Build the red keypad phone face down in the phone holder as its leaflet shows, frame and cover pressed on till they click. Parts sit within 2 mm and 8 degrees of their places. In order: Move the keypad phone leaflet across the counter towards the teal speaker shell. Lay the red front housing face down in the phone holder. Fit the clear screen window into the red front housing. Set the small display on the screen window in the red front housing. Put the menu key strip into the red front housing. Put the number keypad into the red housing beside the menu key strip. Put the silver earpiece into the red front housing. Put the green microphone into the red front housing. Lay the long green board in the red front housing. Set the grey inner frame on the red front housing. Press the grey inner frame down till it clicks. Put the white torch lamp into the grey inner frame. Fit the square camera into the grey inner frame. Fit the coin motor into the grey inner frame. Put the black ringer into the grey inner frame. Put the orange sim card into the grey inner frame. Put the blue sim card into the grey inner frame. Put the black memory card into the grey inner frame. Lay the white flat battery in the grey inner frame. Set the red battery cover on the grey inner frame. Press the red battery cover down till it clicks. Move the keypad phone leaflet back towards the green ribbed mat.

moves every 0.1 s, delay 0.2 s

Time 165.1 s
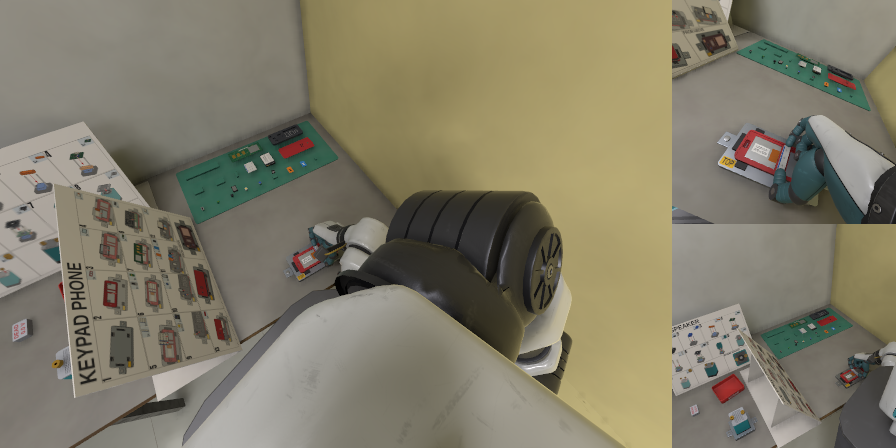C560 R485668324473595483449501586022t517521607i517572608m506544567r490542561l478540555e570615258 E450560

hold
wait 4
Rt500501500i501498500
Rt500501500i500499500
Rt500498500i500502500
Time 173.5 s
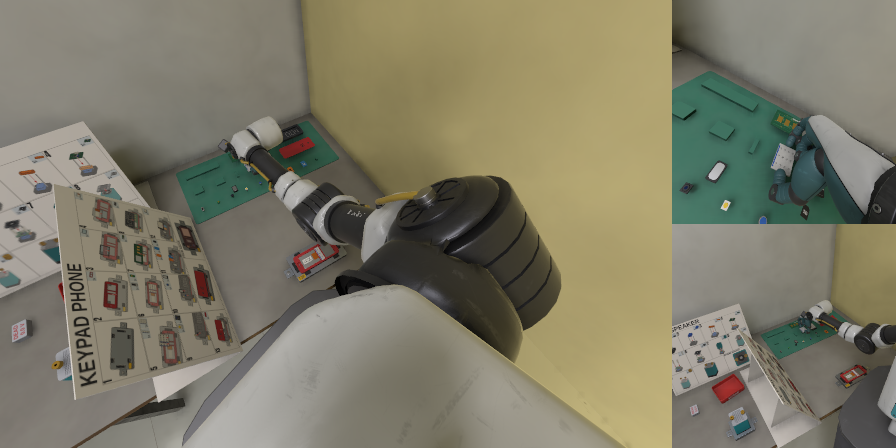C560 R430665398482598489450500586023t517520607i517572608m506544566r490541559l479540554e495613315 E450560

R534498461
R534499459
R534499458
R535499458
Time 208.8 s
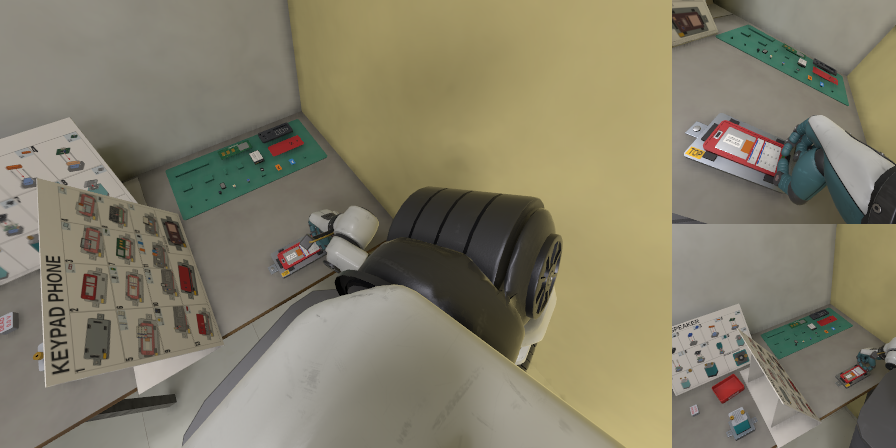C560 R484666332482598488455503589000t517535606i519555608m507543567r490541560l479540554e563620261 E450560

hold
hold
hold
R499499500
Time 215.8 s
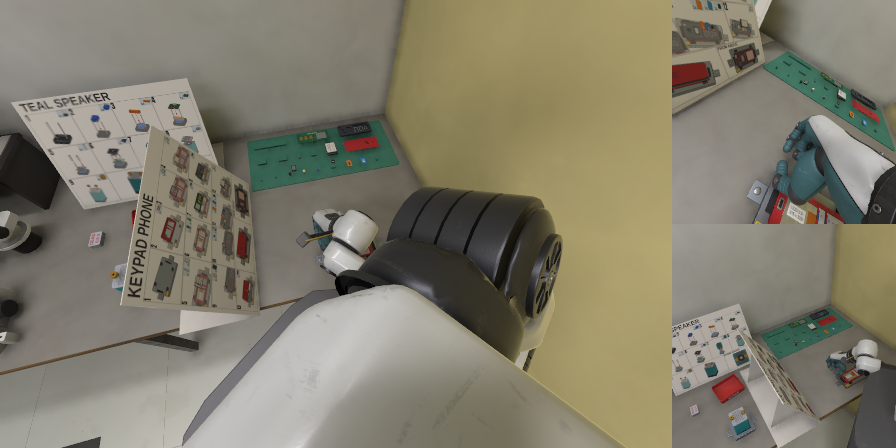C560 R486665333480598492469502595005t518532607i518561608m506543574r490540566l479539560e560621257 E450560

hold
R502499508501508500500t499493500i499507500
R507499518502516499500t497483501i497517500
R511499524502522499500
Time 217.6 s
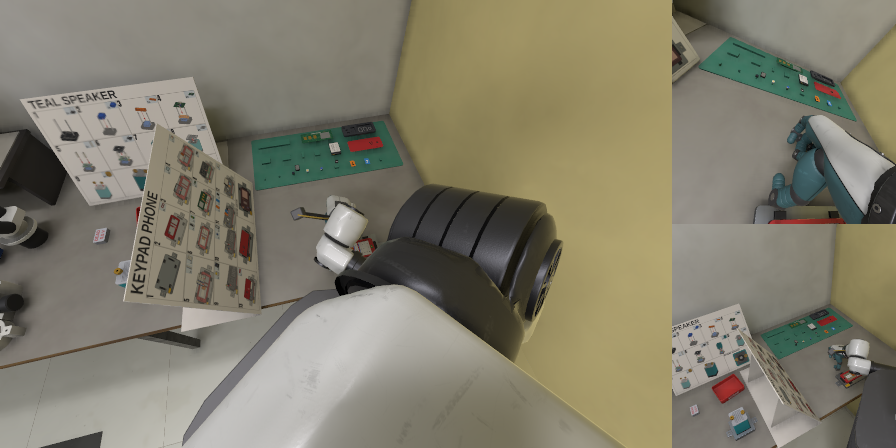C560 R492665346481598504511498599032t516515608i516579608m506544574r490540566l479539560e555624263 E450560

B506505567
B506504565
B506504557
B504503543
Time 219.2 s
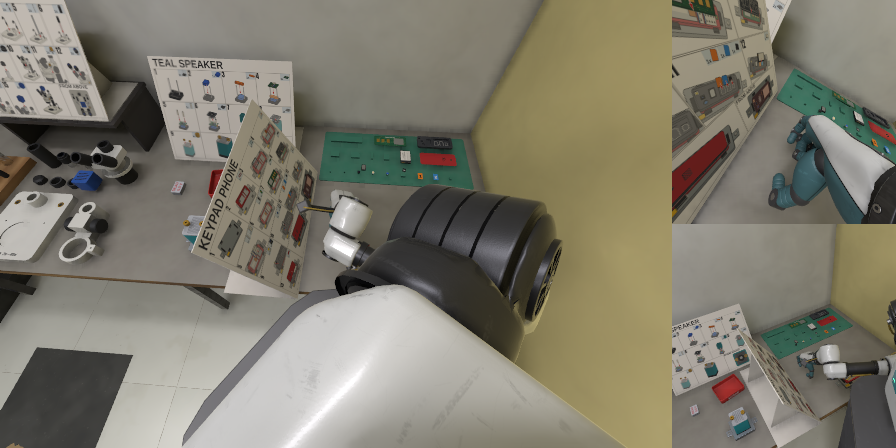C560 R497665355481598504510498599032t516515608i516579608m506544574r490540566l479539560e565619276 E450560

R524498547
R524498547
R524498546500500500500
R525498547
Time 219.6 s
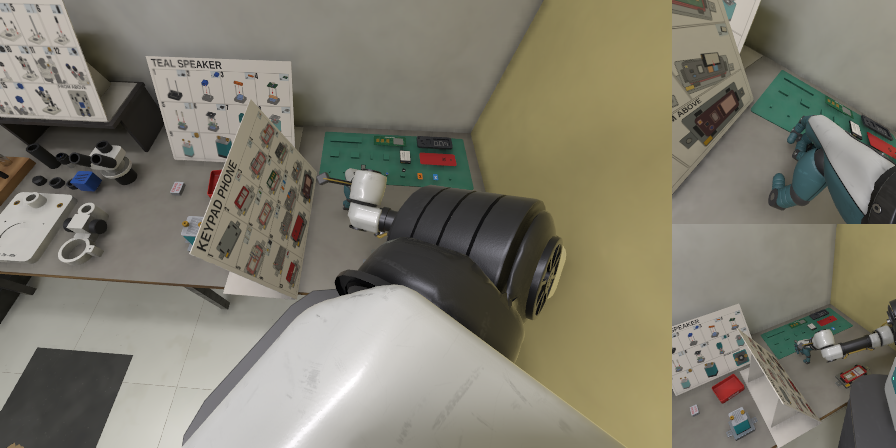C560 R507666374481598503510499599032t516515608i516579608m506544574r490540566l479539560e577602299 E450560

R526498547
R528498546500501500500
R528498546
R529498545
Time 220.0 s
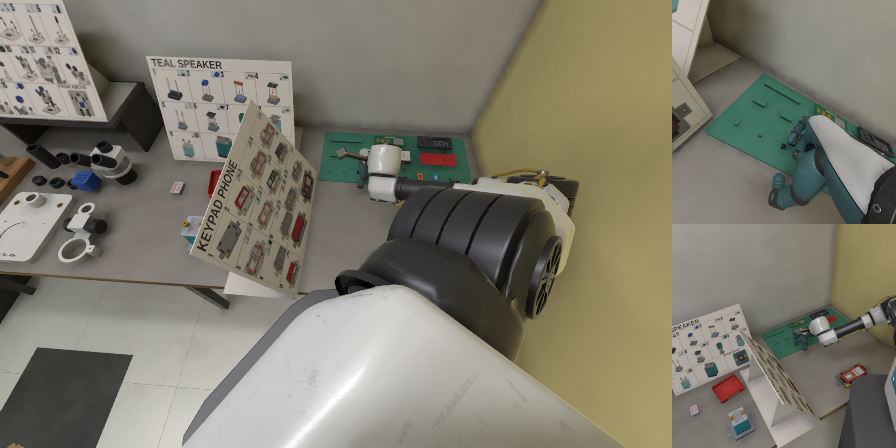C560 R519666393480598502511500599032t516515608i516579608m506544574r490540566l479539560e579590312 E450560

R530498544501500499500
R529498543
R529498544
R529499543
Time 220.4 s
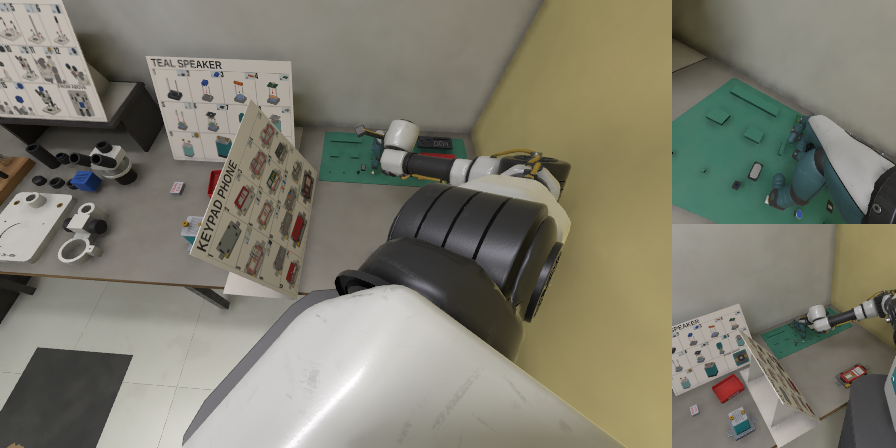C560 R533665414480598502511500599032t516515608i516579608m506544574r490540566l479539560e574590318 E450560

R528500540502500499500
R520503529
R512506517
R505506507
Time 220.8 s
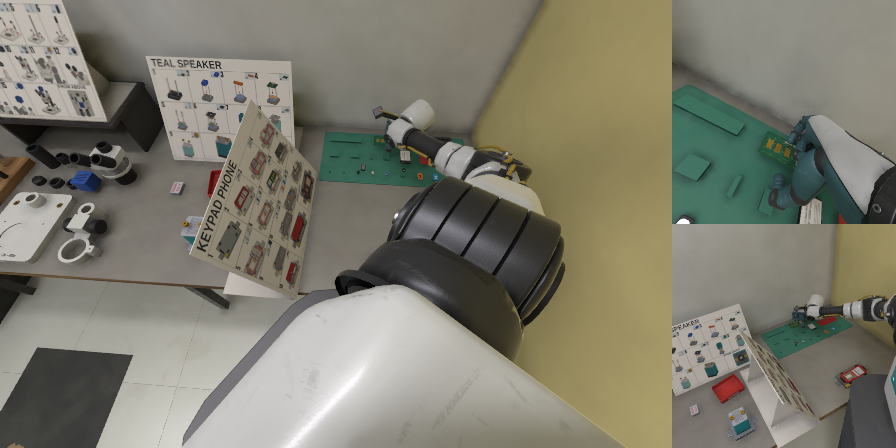C560 R544666428480598503511499599032t515515608i516579608m506544574r490540566l479539560e562595325 E450560

R500503501
hold
R499499497500501500500
hold
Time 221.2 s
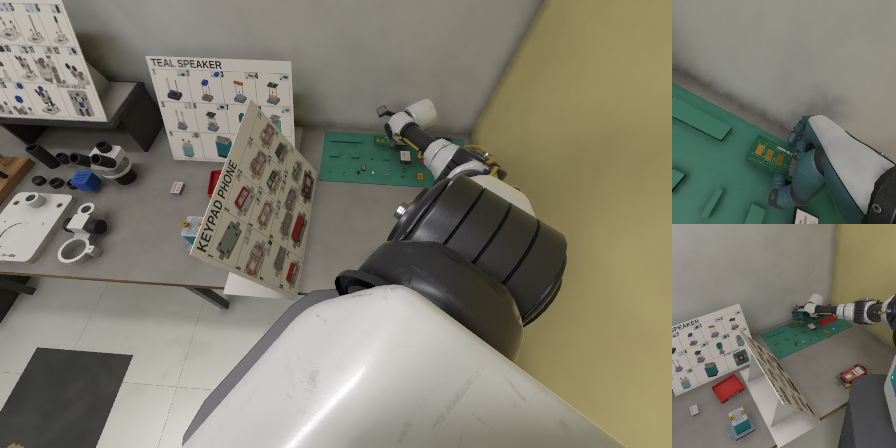C560 R545668431481598504511498599032t515515608i516579608m506544574r490540566l479539560e557597327 E450560

hold
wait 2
R499497497
R499496496
R499496497
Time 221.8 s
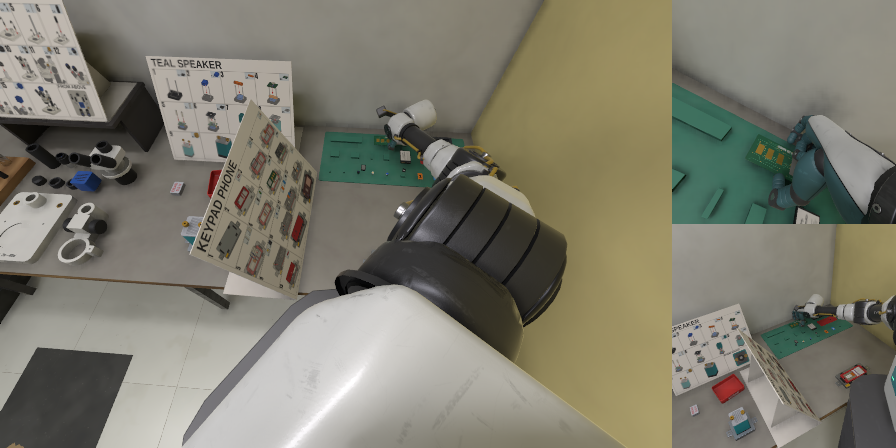C560 R545668431481598504511499599032t515515608i516579608m506544574r490540566l479539560e557597326 E450560

hold
hold
hold
hold
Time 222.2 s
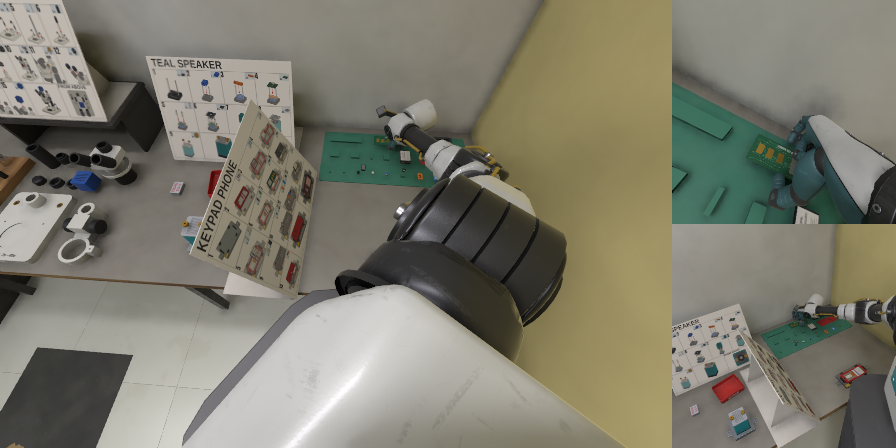C560 R545668430481598504511499599032t515515608i516579608m506544574r490540566l479539560e558597326 E450560

hold
R501502498
R502506498
R501505498
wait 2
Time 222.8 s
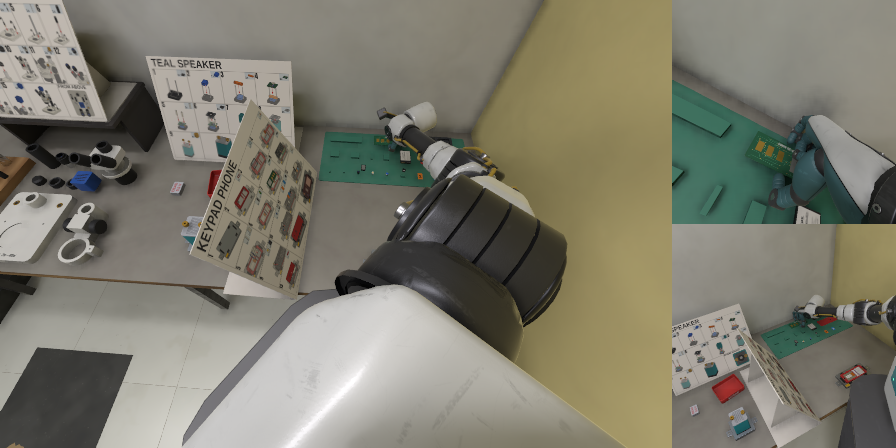C560 R546670430480598504511499599032t515515608i516579608m506544574r490540566l479539560e556598327 E450560

Rt501503499i501495500
Rt501504499
hold
Rt501503499i500498500
Rt500502499i500498499m500500499r500500499l500501499
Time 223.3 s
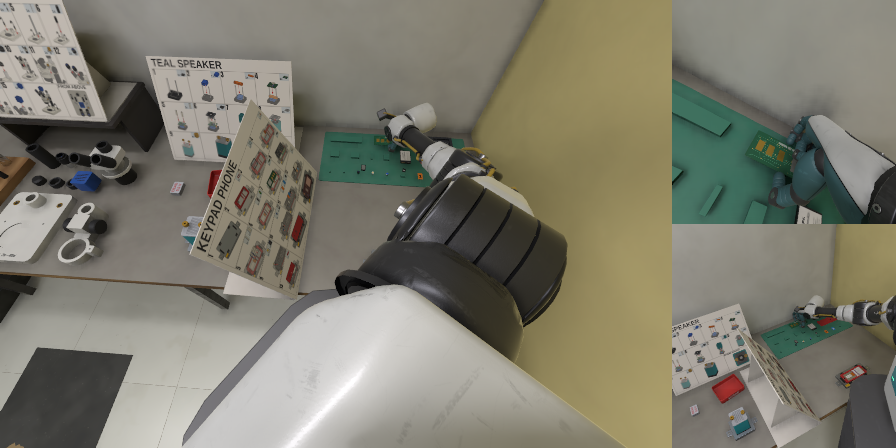C560 R546670430481598504511499599027t516518607i517575608m506544574r490540566l479539560e556598327 E450560

Rm500500498r500500498l500501498
Rm500500497r500500497l500500498
Rm500500497l500500498
Ri500498500r500500498l500500498
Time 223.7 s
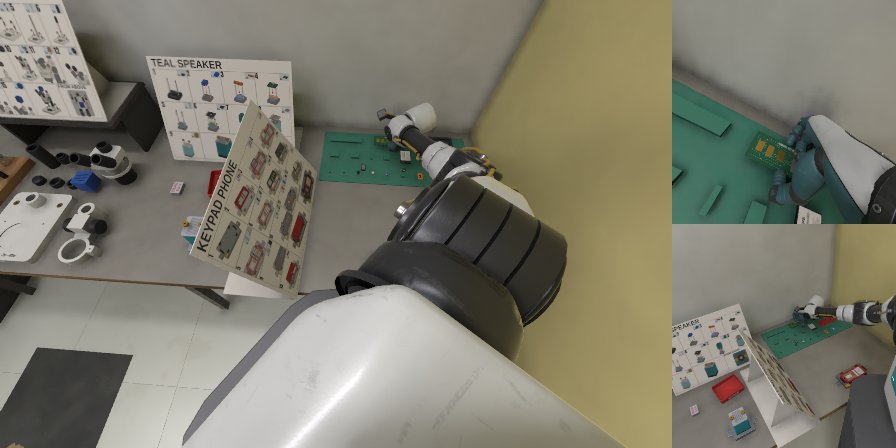C560 R546670430481598504511499599025t516519606i517574607m506544573r490540565l479539558e556598327 E450560

hold
hold
R499494498
R499492498
R499490498
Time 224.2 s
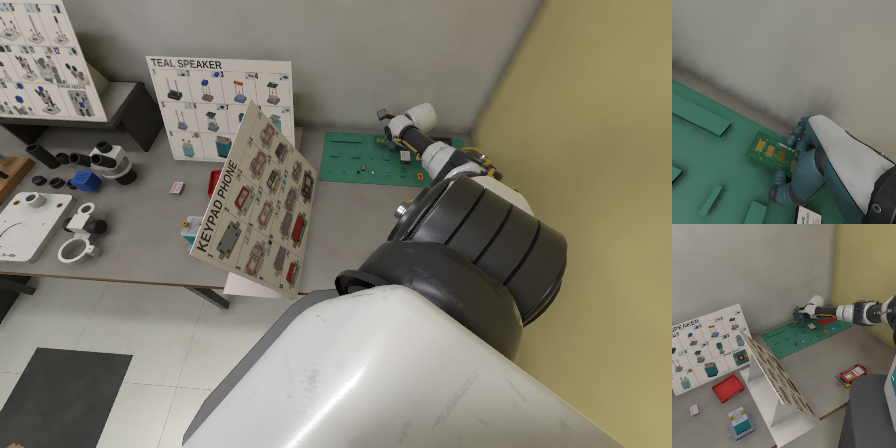C560 R546670430481598504511499599024t516520606i516574608m506544570r490540562l478539556e556597327 E450560

R499491498
R499493498
hold
hold
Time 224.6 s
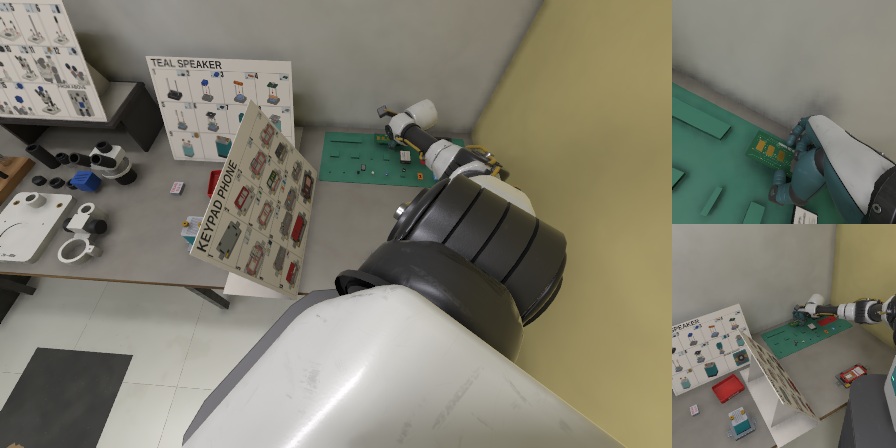C560 R546667430481598504511498599024t516520606i516574608m506544570r490540562l478539556e559596326 E450560

hold
hold
hold
hold
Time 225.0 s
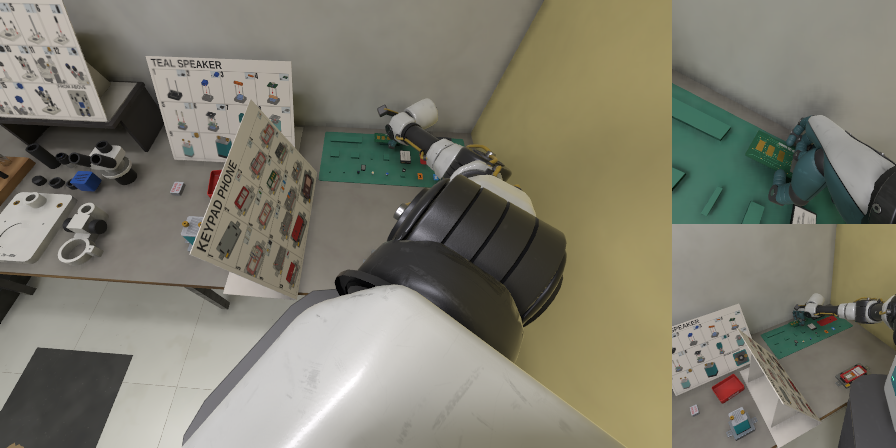C560 R546667430481598504511499599024t516520606i516574608m506544570r490540562l478539556e559596326 E450560

R499494496500498499500
R499491494500495499500
R498492490500490500500
R496496485500486500500
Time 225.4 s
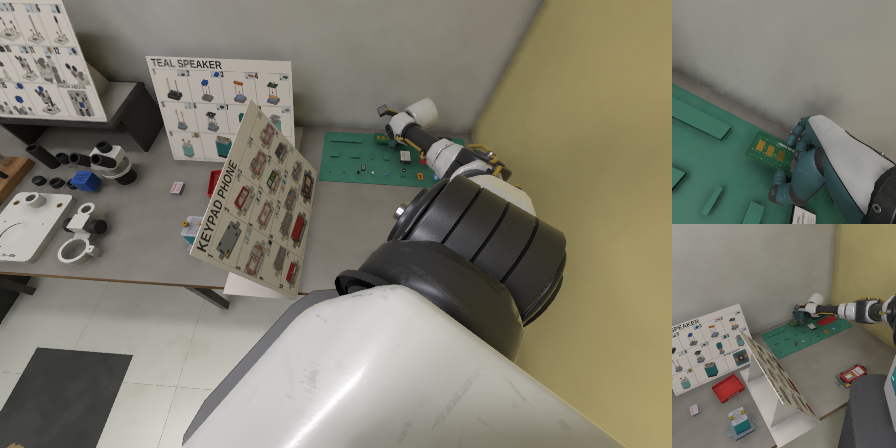C560 R546666430481598503509498600024t516520606i516574608m506544570r490540562l478539556e561594326 E450560

R495498483500484500500
R495497482500484500500
R495497483500484500500
R496497483500484500500
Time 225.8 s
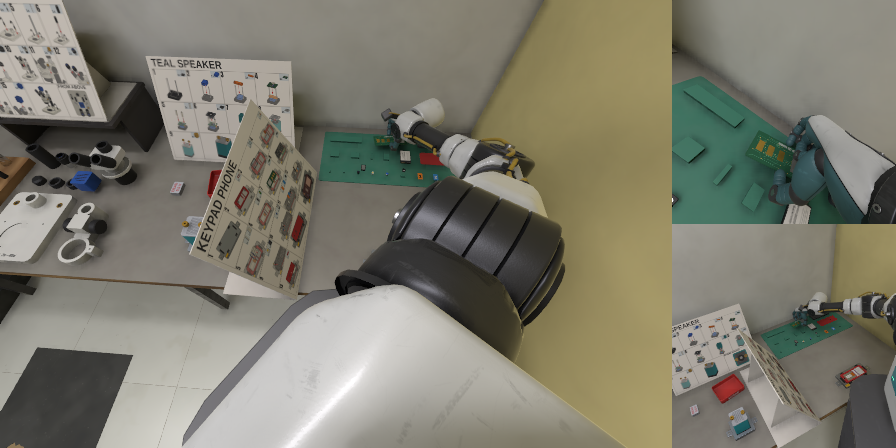C560 R544666425481598500489498599024t516520606i516574608m506544570r490540562l478539556e568589325 E450560

R496498483500483500500
R496498483500484500500
R495497483499484500500
R495497483499484500500
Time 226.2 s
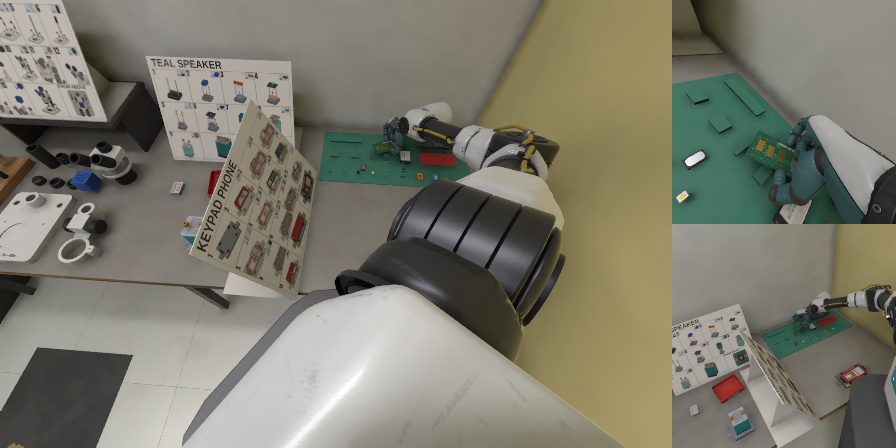C560 R543666418482598496467498594024t516520606i516574608m506544570r490540562l478539556e572582326 E450560

R495497483500483500500
R496498483500483500500
R496497483500483500500
R496497484500484500500
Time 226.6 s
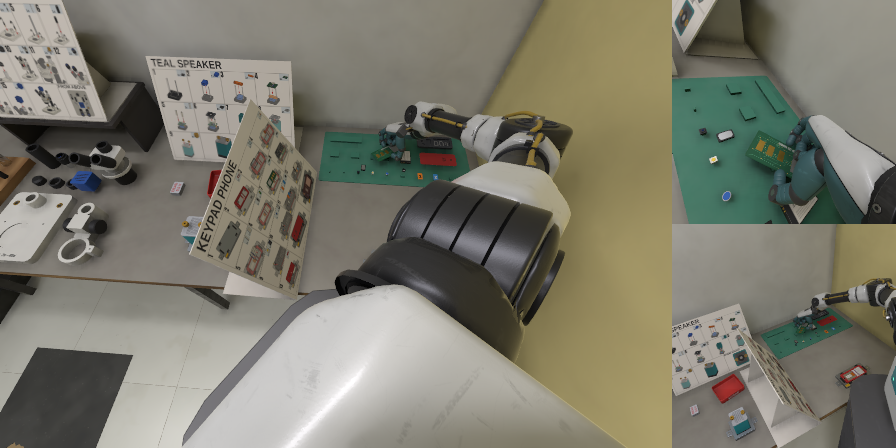C560 R541666411484598492446498584024t516520606i516574608m506544570r490540562l478539556e573578327 E450560

R496497484500484500500
R496497484499484500500
R497497483499483500500
R497498483500483500500
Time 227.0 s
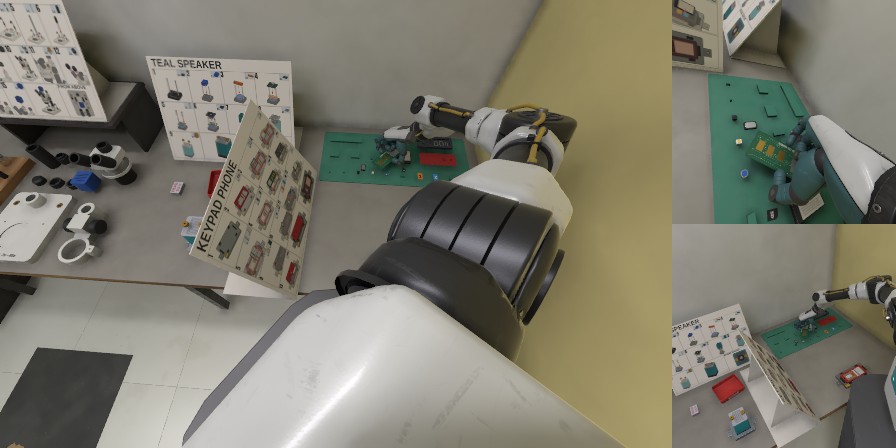C560 R540665405486598488428498569024t516520606i516574608m506544570r490540562l478539556e573576328 E450560

R497498483500484500500
R497497484500484500500
R497497484500484500500
R497498484500483500500
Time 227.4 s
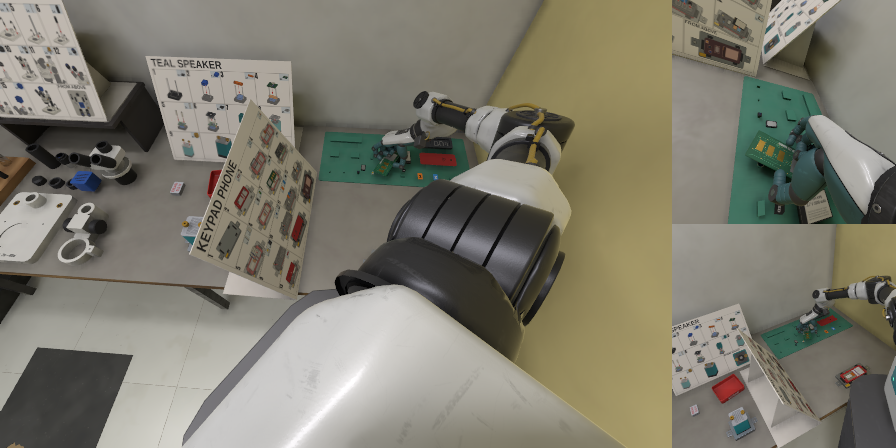C560 R539665398490598485412498547024t516520606i516574608m506544570r490540562l478539556e572577328 E450560

R497498483500483500500
R497498483500484500500
R497497484499484500500
R497497484499484500500
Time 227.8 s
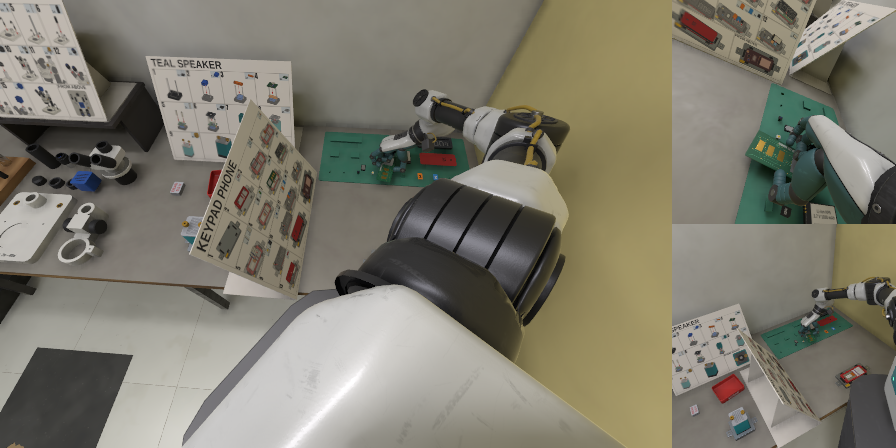C560 R538665393493598483404498528024t516520606i516574608m506544570r490540562l478539556e571578328 E450560

R498498484500484499500
R498498483500484499500
R498498484500484500500
R498497484500484500500
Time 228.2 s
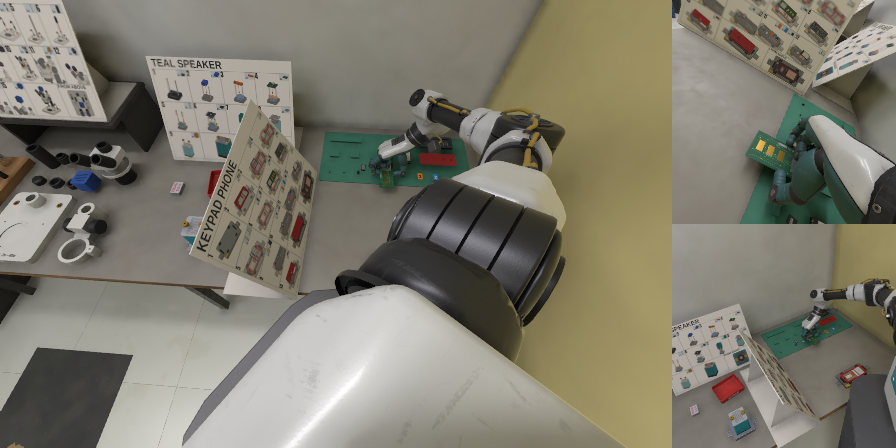C560 R538666387497598482400498505024t516520606i516574608m506544570r490540562l478539556e571579328 E450560

R498498484500484500500
R498498484500483500500
R498498484500483500500
R498497484500484500500
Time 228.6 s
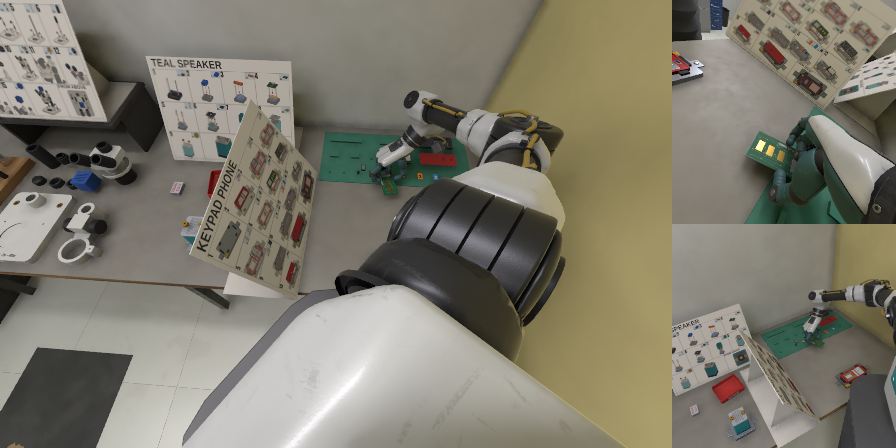C560 R537665381501598482402498481024t516520606i516574608m506544570r490540562l478539556e570581328 E450560

R498497484500484500500
R498497485500484500500
R498498484500484500500
R499498484500484499500
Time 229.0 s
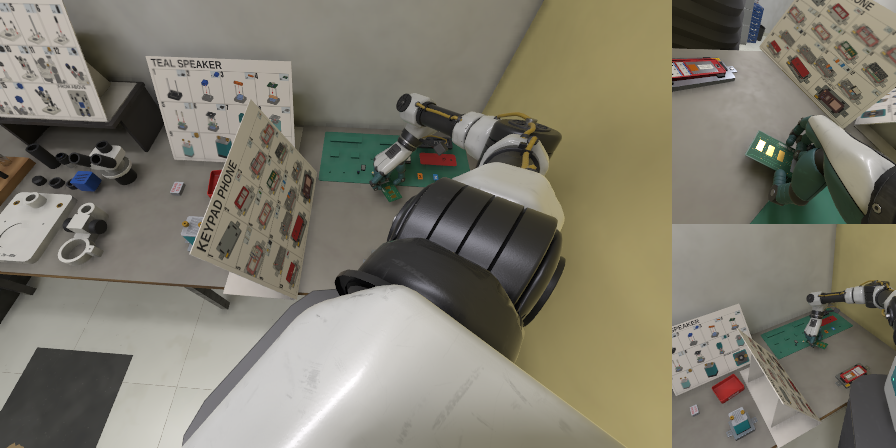C560 R537665374506598483410498456024t516520606i516574608m506544570r490540562l478539556e570581328 E450560

R499498484499484499500
R499498485499484500500
R498498485500484500500
R499498484500484500500
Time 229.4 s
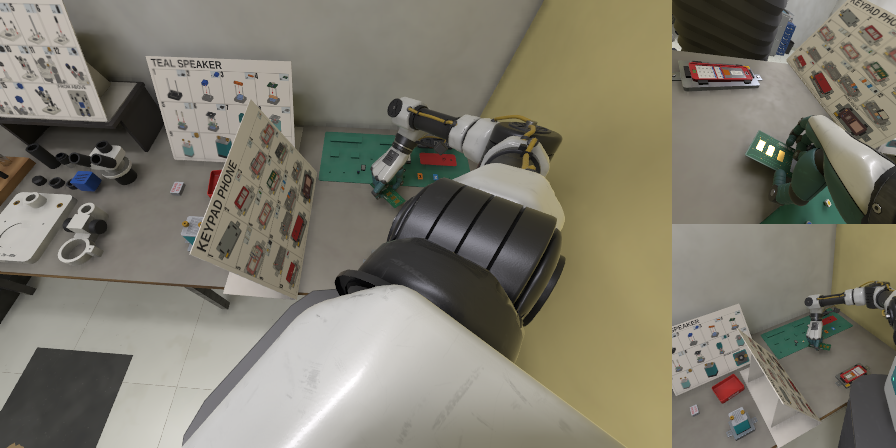C560 R537665369510598484421498439024t516520606i516574608m506544570r490540562l478539556e570582327 E450560

R499498484500484500500
R499498485500484500500
R499498485500484500500
R499498485500484500500
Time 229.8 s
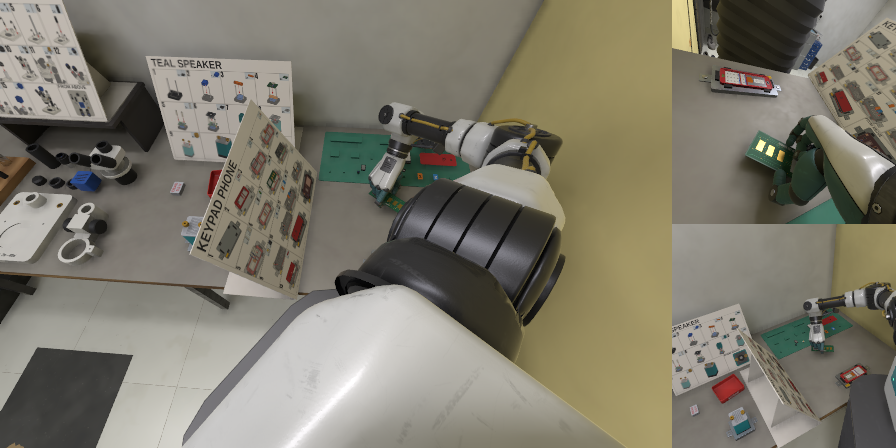C560 R537665363513598487438498422024t516520606i516574608m506544570r490540562l478539556e571583326 E450560

R499498484500484500500
R499498485500484500500
R499498485500483500500
R499498485500483500500
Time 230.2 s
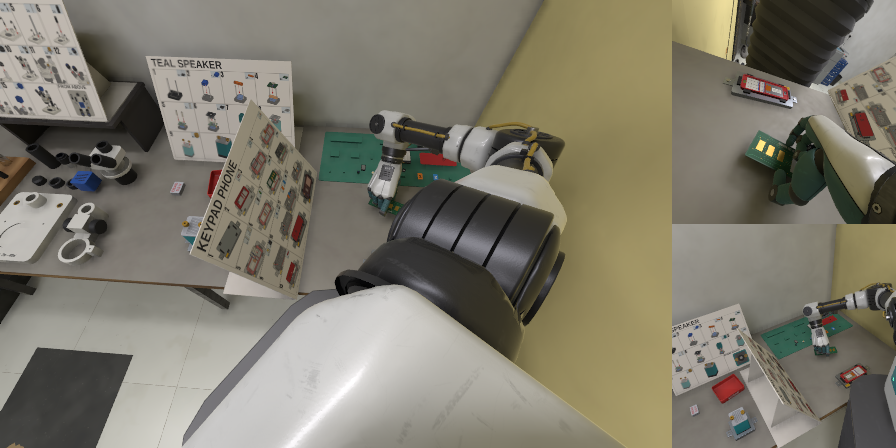C560 R537665357515598491458498410024t516520606i516574608m506544570r490540562l478539556e573583325 E450560

R499498485500484499500
R499498485500484500500
R499499485499485500500
R499499487499487500500
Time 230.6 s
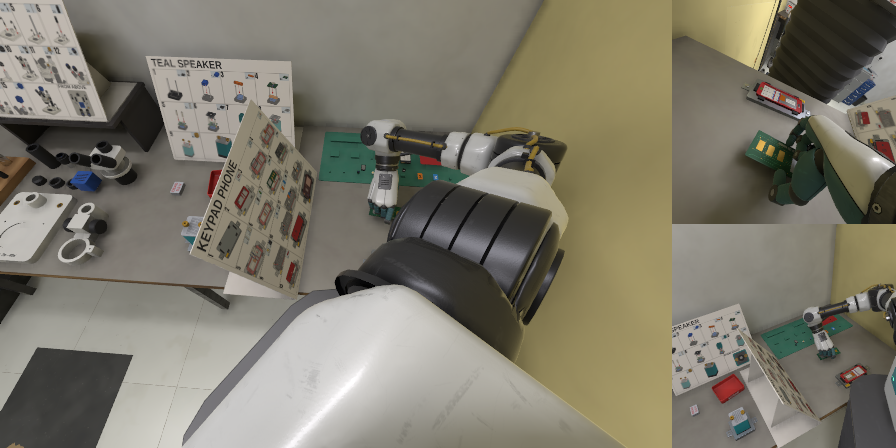C560 R536665351517598495480498402024t516520606i516574608m506544570r490540562l478539556e574585323 E450560

R498498492500492500500
hold
hold
hold
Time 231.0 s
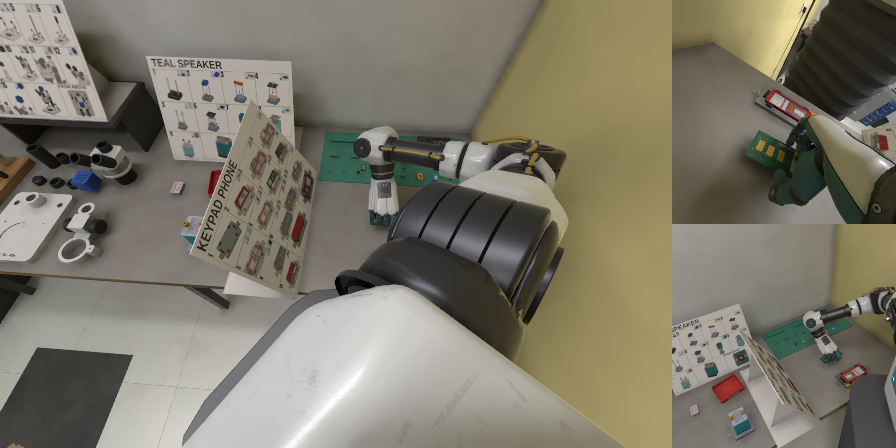C560 R536665347517598497496498400024t516520606i516574608m506544570r490540562l478539556e574586321 E450560

hold
hold
R500499500
hold
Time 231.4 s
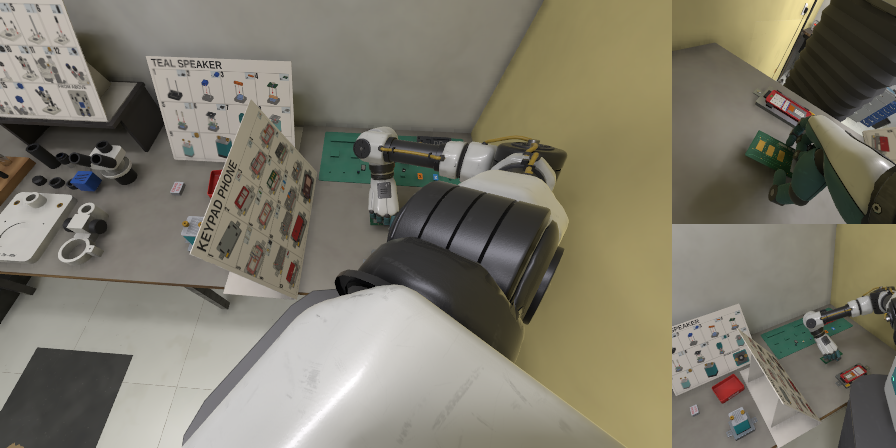C560 R536665347517598497496498400024t516520606i516574608m506544570r490540562l478539556e574586321 E450560

R499499500
R499499500
hold
B499501500
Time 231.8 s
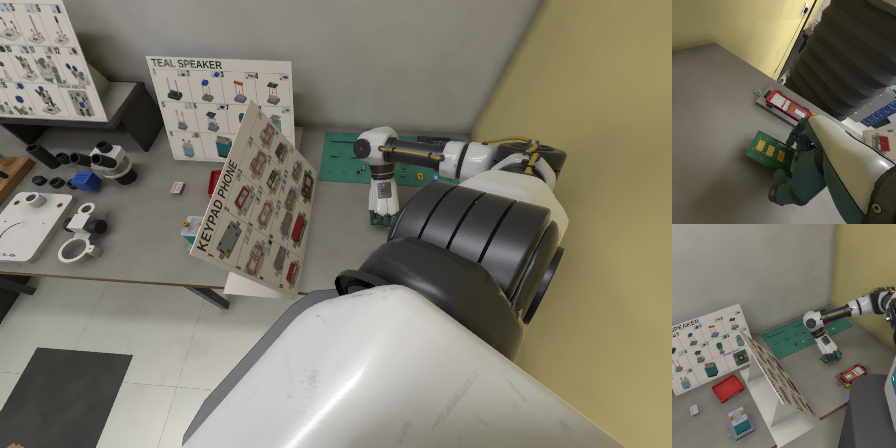C560 R536665348517598497496498400024t516520606i516574608m506544570r490540562l478539556e574587321 E450560

B496506498
B489516494
B482527490
B477536487
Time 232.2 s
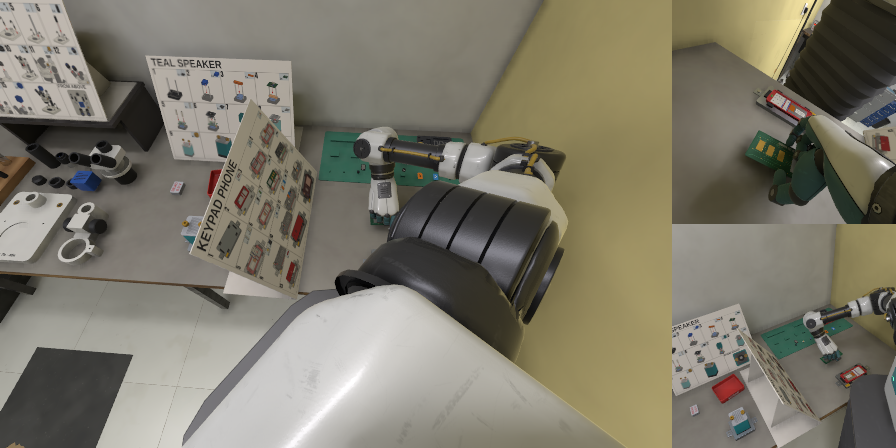C561 R536666347517598497496497400024t516520606i516574608m506544570r490540562l478539556e574586318 E450560

B474539486
B474540486
B477534488
B483526490
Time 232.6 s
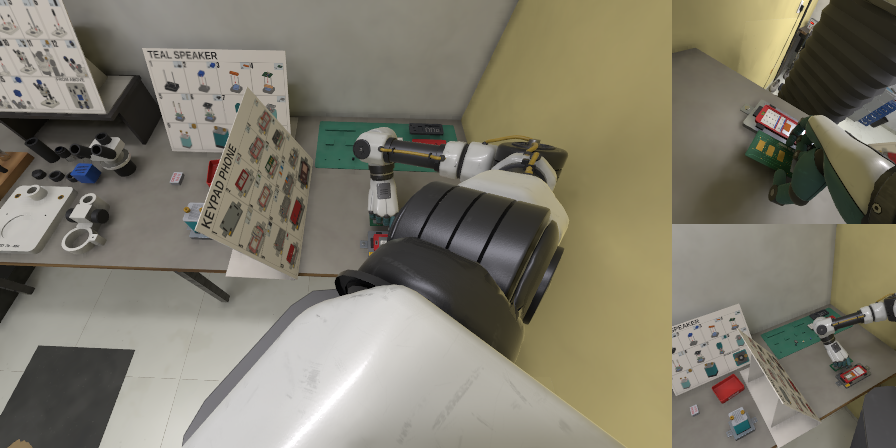C560 R536665348517598497496498400024t516520606i516574608m506544570r490540562l478539556e574586322 E450560

B490515494
hold
hold
hold
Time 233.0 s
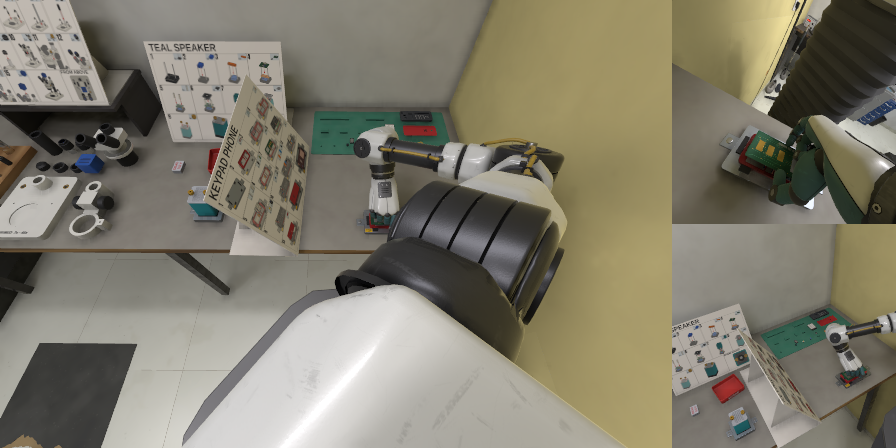C560 R537665350517599497496498400024t516520606i516574608m506544570r490540562l478539556e573588324 E450560

hold
hold
hold
hold
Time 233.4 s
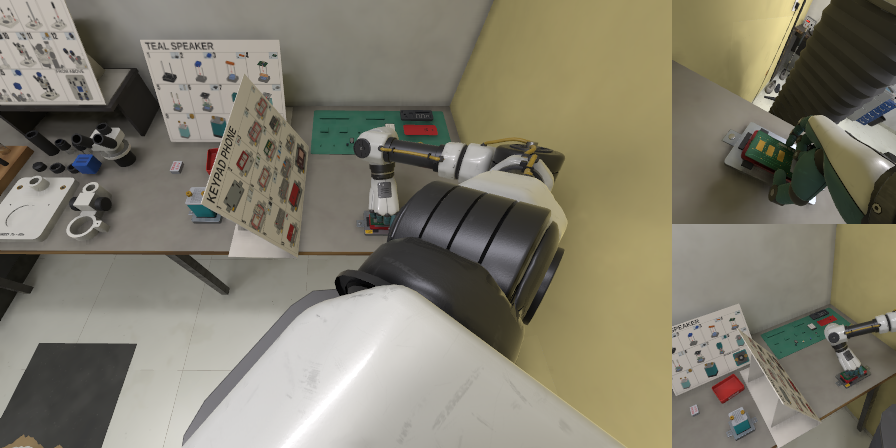C560 R536666347517598497496498400024t516520606i516574608m506544570r490540562l478539556e574586320 E450560

hold
hold
R499495501
R499493501
